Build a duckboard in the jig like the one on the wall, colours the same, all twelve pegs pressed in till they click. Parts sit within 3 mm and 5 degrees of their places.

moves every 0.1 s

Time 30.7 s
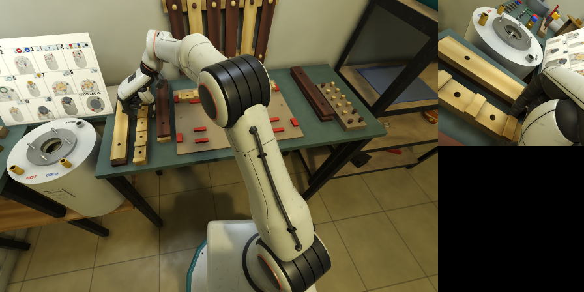C554 R424641390500600500402500483021t522538676i521599678m509562605r486557594l470555584e509552316

Rt502516496i503479495m500499495
R501496499t501517496i502481495m500500495r500500496l501501496
R501486499t501519495i502481495m500500495r500500496l501501496
R503473499t501520495i502481495m500500495r500500496
R512464499500505500500m500500496r500501496l500501497
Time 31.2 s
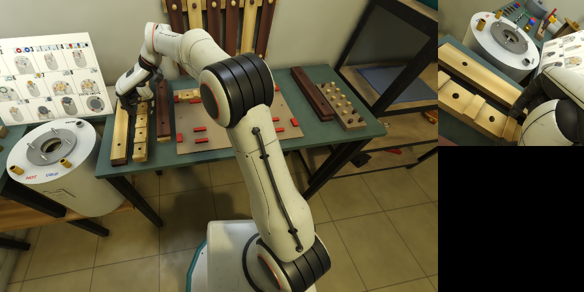C554 R425634390500600500401500483018t521539676i522595677m509561596r486557587l470557578e510551315

R522463499500511499500t502520495m500500496r500501496l500501497
R535475498501517498500m500500496r500501496l500501497
R544490497501521497500m500500496r500501496l500501497
R549498496500523496500
R550498497500524496500i503480495m500502498r499502498l500501498
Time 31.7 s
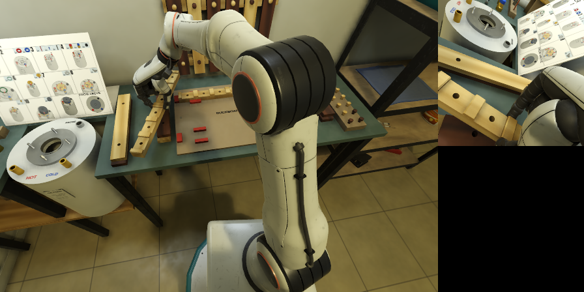C554 R447626390504600499402505520017t522540676i522595677m509562591r486558581l469559574e521538301

R549498497500523496500
R548498497499523496500
R548498497499523496500m500501499r500502498
R550498498499524496500
R550498498499524496500
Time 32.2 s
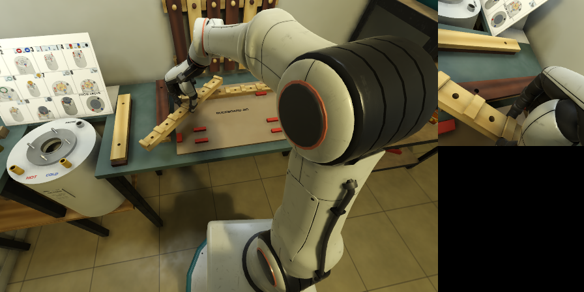C554 R473626388508600494421510560019t522540676i522595678m509564589r486561579l469560572e532530285

R550498498499523495500
R551498498498523495500
R550498499498523496500
R550499499498524496500
R549499499497524496500
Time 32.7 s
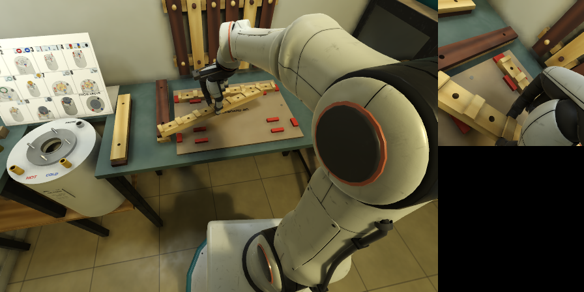C554 R499626387508599486455516588019t522540676i522595678m509564589r486561579l469560572e537528275

R548498499497522497500
R544499499497520497500
R535498499498516497500
R524499499499511497500
R512499499499505498500
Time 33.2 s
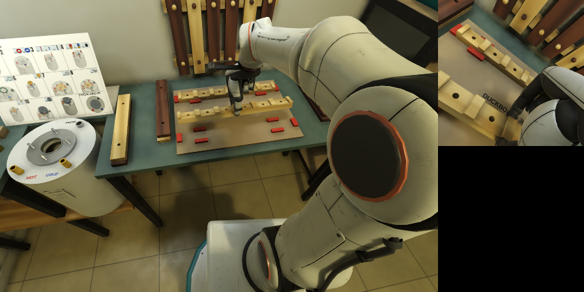C554 R517626387505598480484520597019t522540676i522595678m509564589r486561579l469560572e539527270

R504499500
hold
hold
R500499499500500499500
hold
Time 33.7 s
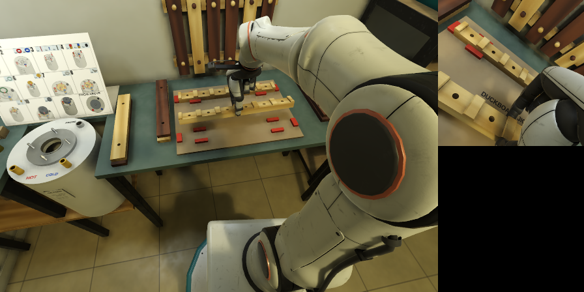C554 R518626387506598480484521596019t522540676i522595678m509564589r486561579l469560572e539527271

R502502494
R505507484
R507512475
R507514471
R506514477
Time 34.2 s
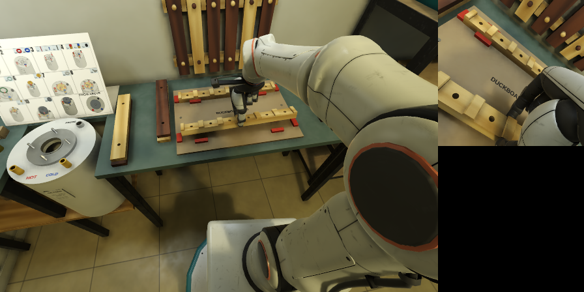C554 R520632377506598480484521597019t522540676i522595678m509564589r486561579l469560572e540527263

R503514489
R500511497
R497506499500500501500
R497502500500500502500
R499502501
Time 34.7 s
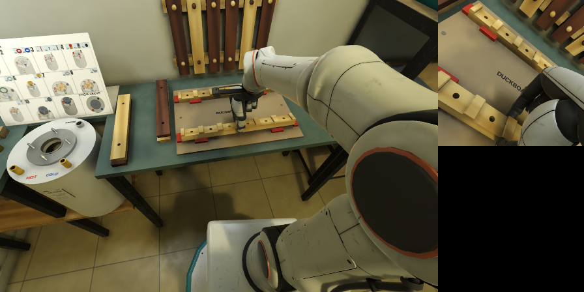C554 R520636375505598480484521596019t521540676i522595678m509564589r486561579l469560572e540527262

R500503502500500502500
R500501504
R501501503502500501500t504520495
R501501500506500501500
R501503496511500502500i502483495
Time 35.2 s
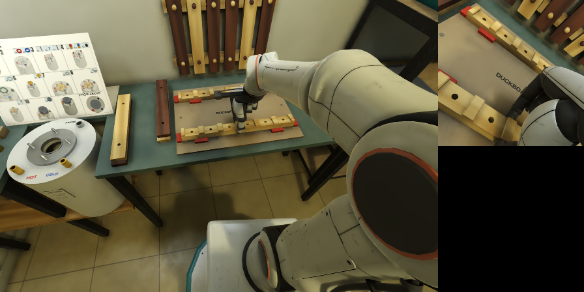C554 R520638376503599485483515597020t522538676i522593678m509564589r486561579l469560572e540527262

R501507493515500503500
R501507493514500502500t503523493
hold
R501503498
Rt503520495
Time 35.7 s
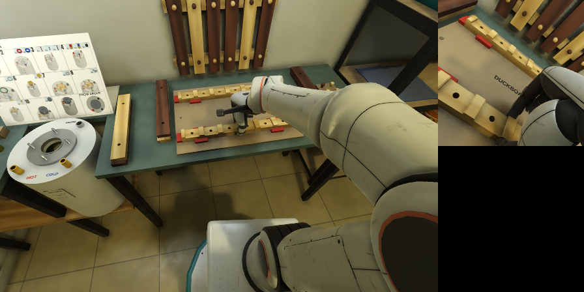C554 R520640375500600500483500599019t522540676i522595678m509564589r486561579l469560572e541528252

hold
R500503499500500501500t501510498i501490498
Rt500501500i500500501
Rt500499500i500501500
Rt500499500i500501500
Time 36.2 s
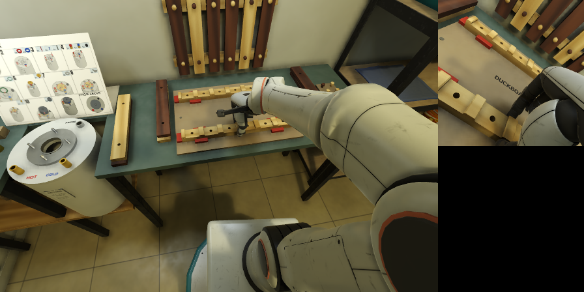C554 R520640375499600500483500599022t521538676i522597678m509564589r486561579l469560572e541528252

Rt500498499i500502499
Rt500498500i500502500
Rt501497500i501503500
Rt500497500i500502500m500499502r500499501l500499501
Rt500497500i500502500m500499508r500498506l501497504
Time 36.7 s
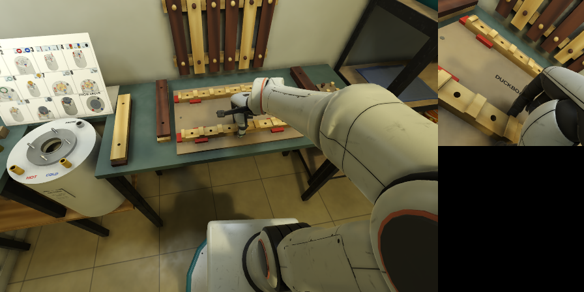C554 R520640375499600500483500599026t522534676i522600678m509563590r486560580l469559573e541528253

Rt500497501m500499508r500498505l500498504
R501493500t500498501m500500509r500498509l501498508
R501480500i500501500m499500508l500499505
R494470503500496500500m499500503r500500505
R480467508500489500500m500500503r500500503l501500502
